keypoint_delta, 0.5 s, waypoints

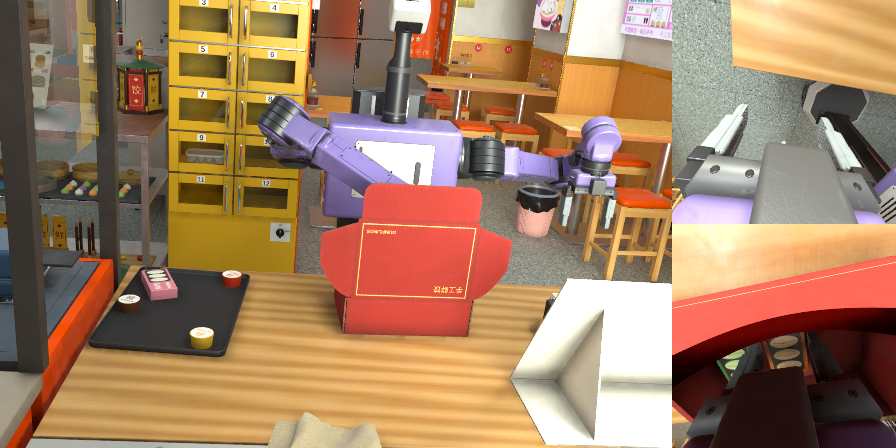R 184 614 1322, 0 100 0, -100 0 -10, 60. L 641 486 1590, 1 100 0, -100 1 -4, 94. Base. Camera 650, 3 32 95, 100 -8 0

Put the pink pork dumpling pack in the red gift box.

R442416506500500503501501498 L500500501 B500500500
